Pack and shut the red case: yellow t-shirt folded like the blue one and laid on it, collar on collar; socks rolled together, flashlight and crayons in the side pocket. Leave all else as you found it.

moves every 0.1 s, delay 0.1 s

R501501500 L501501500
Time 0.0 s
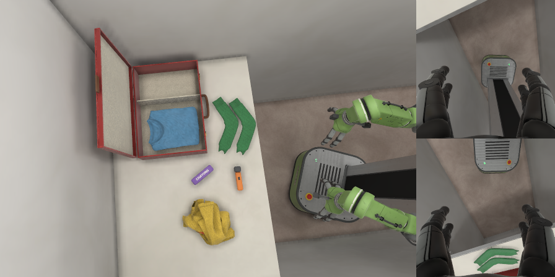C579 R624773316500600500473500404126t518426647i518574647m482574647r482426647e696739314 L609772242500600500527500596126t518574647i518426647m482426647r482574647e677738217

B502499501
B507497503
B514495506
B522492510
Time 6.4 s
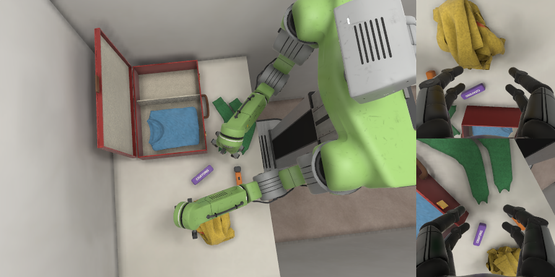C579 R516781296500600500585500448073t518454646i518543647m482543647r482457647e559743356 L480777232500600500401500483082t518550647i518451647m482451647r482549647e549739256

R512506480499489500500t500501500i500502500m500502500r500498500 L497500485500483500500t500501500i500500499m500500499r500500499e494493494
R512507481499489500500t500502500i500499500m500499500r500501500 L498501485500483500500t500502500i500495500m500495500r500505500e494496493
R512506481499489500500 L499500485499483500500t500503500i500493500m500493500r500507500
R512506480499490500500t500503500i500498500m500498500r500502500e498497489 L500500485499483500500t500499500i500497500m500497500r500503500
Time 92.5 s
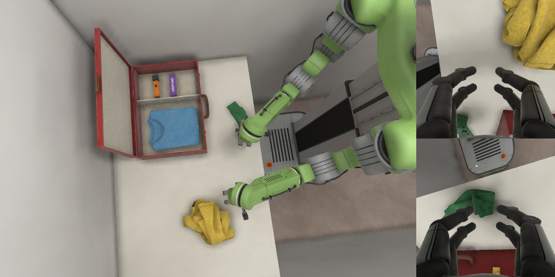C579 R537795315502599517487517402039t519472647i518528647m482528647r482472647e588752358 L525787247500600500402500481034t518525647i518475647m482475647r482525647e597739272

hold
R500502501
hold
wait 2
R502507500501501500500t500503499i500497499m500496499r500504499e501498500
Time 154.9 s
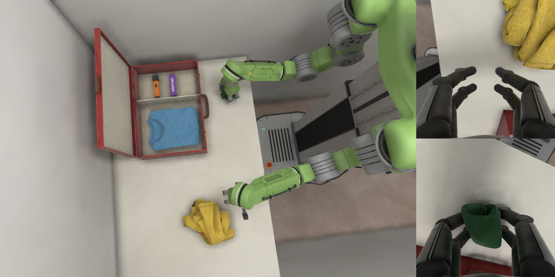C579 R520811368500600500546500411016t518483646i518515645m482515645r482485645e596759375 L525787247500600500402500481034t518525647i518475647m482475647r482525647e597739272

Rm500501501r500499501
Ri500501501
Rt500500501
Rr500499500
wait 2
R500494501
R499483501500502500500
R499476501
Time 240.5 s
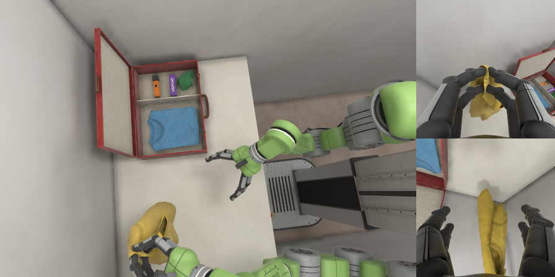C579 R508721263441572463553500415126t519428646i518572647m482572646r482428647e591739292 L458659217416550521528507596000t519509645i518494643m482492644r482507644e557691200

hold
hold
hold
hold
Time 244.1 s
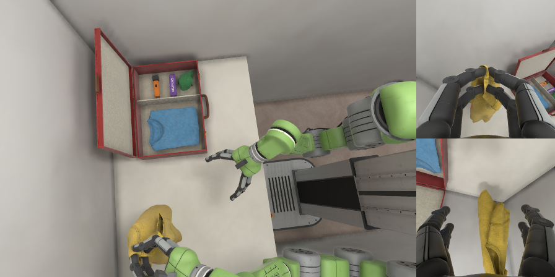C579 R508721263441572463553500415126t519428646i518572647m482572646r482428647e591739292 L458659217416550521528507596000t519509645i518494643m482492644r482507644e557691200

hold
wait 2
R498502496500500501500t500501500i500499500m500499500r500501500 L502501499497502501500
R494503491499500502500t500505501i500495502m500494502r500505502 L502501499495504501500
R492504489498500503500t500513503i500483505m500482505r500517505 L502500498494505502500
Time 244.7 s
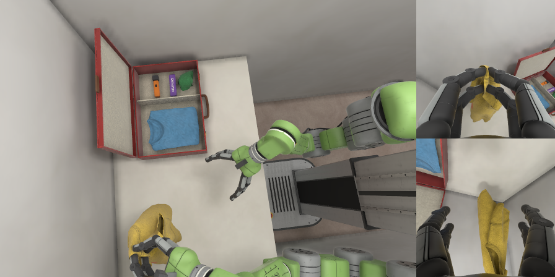C579 R508722263441572463553500415126t519429646i518572647m482572646r482428647e591739292 L458659217416550521529509595000t519509645i518494643m482492644r482507644e557691200

R492503489498500503500t500502500i500497500m500497500r500503500 L502500498494504502500
R493503489498500503500t500502501i500496501m500495501r500504501 L502500498495504502500
R493503489498500503500t500495498i500507497m500507497r500492497 L502501499495505502500
R493503490498500504500i500504499m500503499r500496499 L502500499494505502500
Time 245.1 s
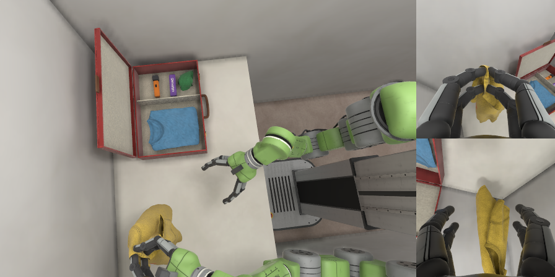C579 R504723258438569461553500415113t519435648i518564649m482563649r482436649e590741291 L458659216416550522535517592000t519509645i518494643m482492644r482507644e557691199

R493503490498500504500t500506501i500492501m500492501r500508501 L502500499494504502500
R493503490498500503500t500502500i500501499m500501499r500499499 L502500499494504501500
R493503490498500503500t500503499i500499498m500499498r500501498 L502501499494505501500
R493503489498500503500i500501498m500502498r500498498 L502500499494505502500
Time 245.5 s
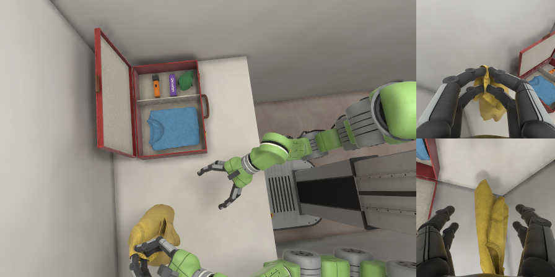C579 R500724254435565460553500415109t519437648i518562649m482561649r482438649e590742290 L458659216416550523540526588000t519509645i518494643m482492644r482507644e557691198

R492504489498500503500t500501499m500499499r500501499 L501501498494504502500
R493503489498500503500t500502501i500497501m500496501r500503501 L502500498494504502500
R493504490498500503500t500510502i500486502m500485502r500514502 L502500498495504502500
R493503490498500504500t500502500i500498500m500499500r500503500 L502500499495505502500
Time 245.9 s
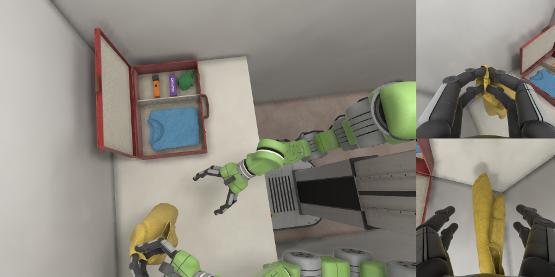C579 R496725249433561458553500415109t519438646i518563647m482562647r482436647e590743290 L458659215417550524545534583000t519509645i518494643m482492644r482507644e557690198

R493503489498500504500t500505501i500492501m500492501r500507501 L502500499494505502500
R493503489498500503500t500496499i500504498m500505498r500496498 L502500499494505502500
R493503490498500503500t500501500i500497500m500495500r500503500 L501501499494504501500
R492503490498500503500t500510500i500484500m500484500r500516500 L501501499494504501500
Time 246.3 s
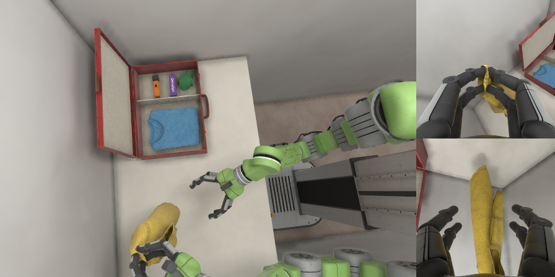C579 R493726244430557457553500415097t519443648i518555648m482555648r482444648e590744289 L458659215417550526549542576000t519509645i518494643m482492644r482507644e557690197

R493503491498500503500t500503500i500498500m500498500r500501500 L502500499495504502500
R496502494t500498499i500505499m500507499r500495499 L502500499497503502500
hold
hold
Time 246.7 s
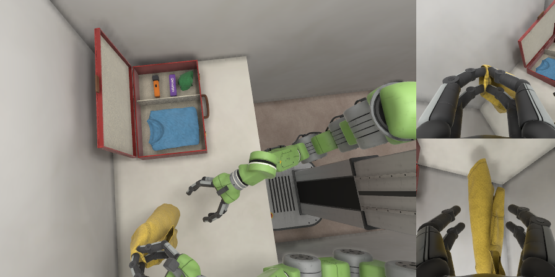C579 R489726241428553455553500415090t519446647i518551648m482551648r482447648e589744289 L458659214418550527552548570000t519509645i518494643m482492644r482507644e557690196

hold
hold
hold
hold
hold
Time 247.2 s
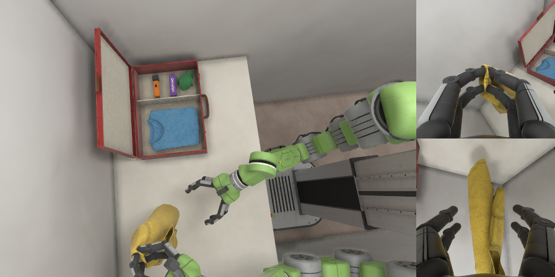C579 R489726241428553455553500415099t519442646i518557647m482558647r482442647e589744289 L458659214418550527552548570000t519509645i518494643m482492644r482507644e557690196

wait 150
Li500524486
hold
hold
hold
hold
hold
hold
hold
hold
hold
hold
hold
hold
hold
hold
hold
hold
hold
hold
hold
hold
hold
hold
hold
hold
hold
hold
hold
hold
hold
hold
hold
hold
hold
hold
hold
hold
hold
hold
hold
hold
hold
hold
hold
hold
hold
hold
hold
hold
hold
hold
hold
hold
hold
hold
hold
hold
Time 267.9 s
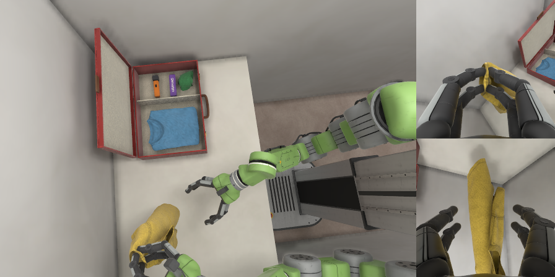C579 R489726241428553455553500415099t519442646i518557647m482558647r482442647e589744289 L458659214418550527552548570000t519509645i518494643m482492644r482507644e557690196

hold
hold
hold
hold
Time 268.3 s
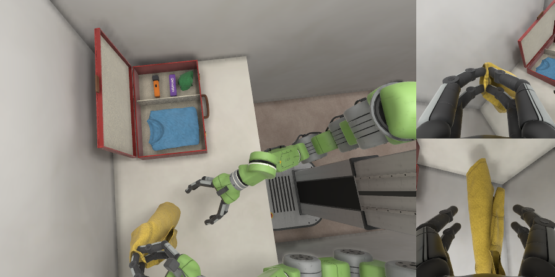C579 R489726241428553455553500415099t519442646i518557647m482558647r482442647e589744289 L458659214418550527552548570000t519509645i518494643m482492644r482507644e557690196

hold
hold
hold
hold
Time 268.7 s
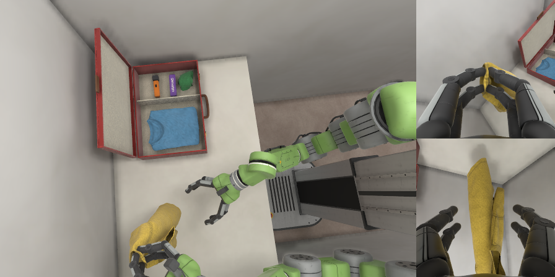C579 R489726241428553455553500415099t519442646i518557647m482558647r482442647e589744289 L458659214418550527552548570000t519509645i518494643m482492644r482507644e557690196

hold
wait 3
Rt500502500m500499500
R499501498501498501500i500498500m500497500r500503500
R496501496503496501500t500505500r500502500
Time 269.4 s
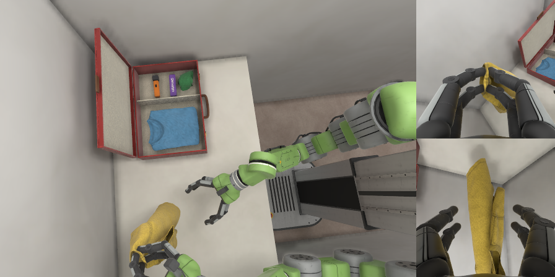C579 R489726241428553455553500415098t519443646i518557647m482558647r482442647e589744289 L458659214418550527552548570000t519509645i518494643m482492644r482507644e557690196

R494501495503496501500i500496500m500496500r500504500
R494500495503496501500t500501500m500496500
R495501495503496501500t500508501i500485501m500485501r500515501
R495501495504496501500t500502500i500496500m500496500r500503500
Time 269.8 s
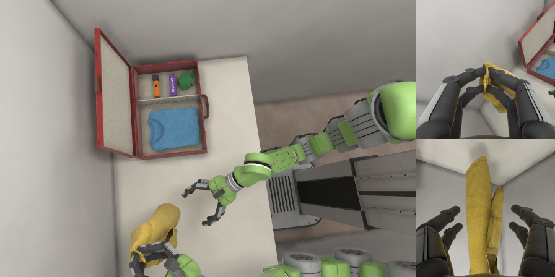C579 R486727238430554453558505419091t519447646i518554647m482553647r482446647e586744288 L458659214418550527552548570000t519509645i518494643m482492644r482507644e557690196

R495501495504496501500t500502500i500496500m500497500r500504500
R495500495503496501500t500500499i500498499m500499499r500502499
R495500495503496501500t500502500
R495501495503496501500t500504500i500496500m500495500r500504500
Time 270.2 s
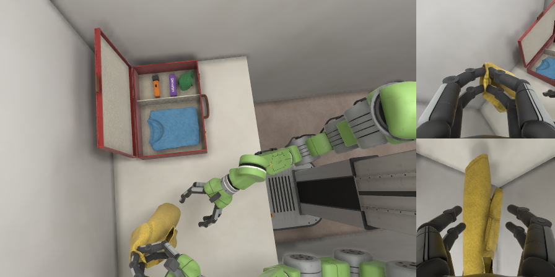C579 R484727236432556452563510423080t519451646i518547647m482546647r482453647e582743286 L458659214418550527552548570000t519509645i518494643m482492644r482507644e557690196

R495501495503496501500t500505500i500496500r500504500
R495501495503496501500i500495500m500495500r500505500
R495500495504496501500t500504500i500496500m500496500r500505500
R495500495504496501500t500505500i500495500m500495500r500505500
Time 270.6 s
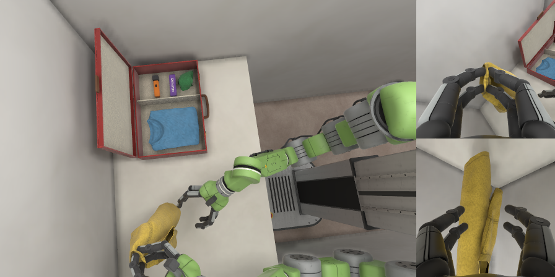C579 R481727234435557451567514427070t519456646i518542647m482542647r482458647e579742285 L458659214418550527552548570000t519509645i518494643m482492644r482507644e557690196

R495500495503496501500t500505500i500496500m500496500r500505500
R495501495503496501500t500505500i500495500m500495500r500505500
R495501495503496501500t500505500i500496500m500496500r500505500
R495501495503497501500t500505500i500495500m500495500r500505500
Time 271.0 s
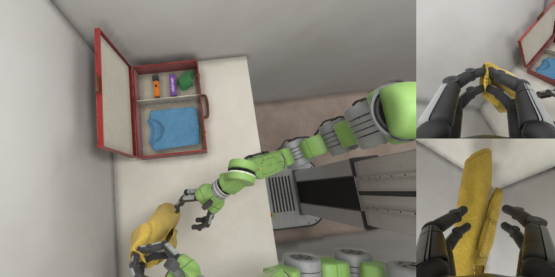C579 R479727232437559450571518432059t519461646i518537647m482537647r482463647e575740284 L458659214418550527552548570000t519509645i518494643m482492644r482507644e557690196

R495501495503497501500t500505500i500495500m500495500r500505500
R495501495504496501500t500505500i500495500m500495500r500505500
R495501495504496501500t500505500i500495500m500495500r500504500
R495500495503496501500t500502500i500496499m500496499r500504499
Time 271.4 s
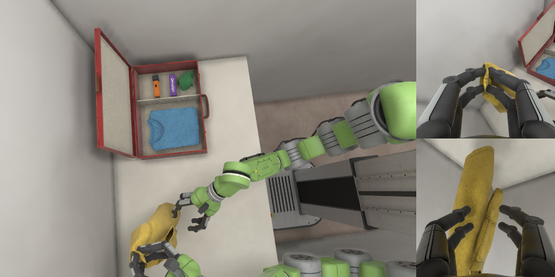C579 R476727229439561450574523437048t519468646i518532647m482532647r482469647e572739282 L458659214418550527552548570000t519509645i518494643m482492644r482507644e557690196

Rt500509498i500486497m500487497r500514497
R500500499t500502500i500499500m500499500r500501500
Rt500506499i500492499m500492499r500507499
Rt500497501i500506501m500506501r500494501
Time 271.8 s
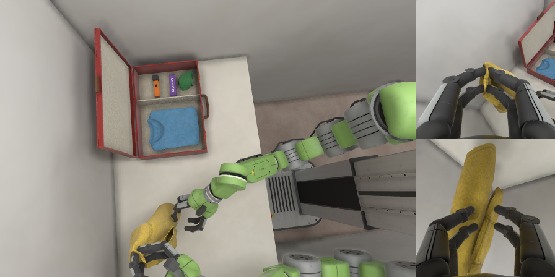C579 R475727228440562449576524439034t519473646i518524646m482524645r482476646e569738281 L458659214418550527552548570000t519509645i518494643m482492644r482507644e557690196

R501500500
R499500497i500506501m500506501
R497499493
R496498491
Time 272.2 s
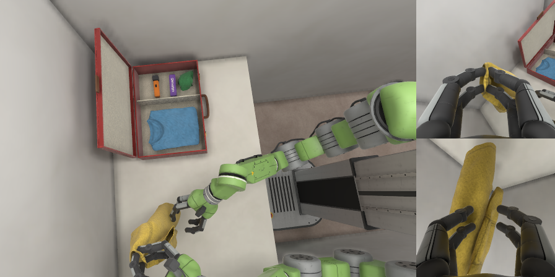C579 R474727227440561449576524439041t519471646i518528646m482529646r482472646e569737281 L458659214418550527552548570000t519509645i518494643m482492644r482507644e557690196

R496498492
R496498492
R496498492
R496498491
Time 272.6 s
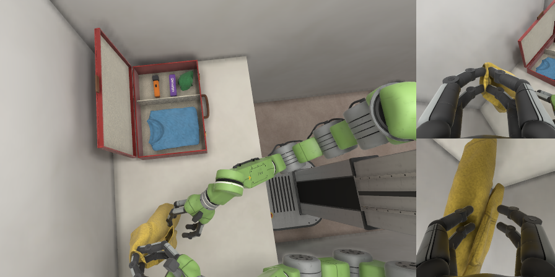C579 R472726224440562449576524439041t519471646i518529647m482529646r482471646e567736279 L458659214418550527552548570000t519509645i518494643m482492644r482507644e557690196

R496498491
R496498492
R496498493
R498498495
